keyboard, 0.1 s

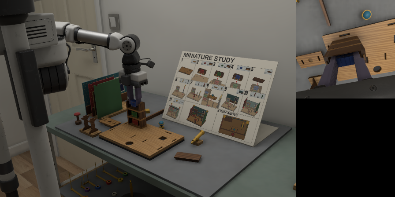R -79 414 1165, 0 100 0, 71 0 -70, 31. Base. Camera 543, -2 33 94, 100 7 0

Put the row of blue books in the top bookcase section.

> f1 x31
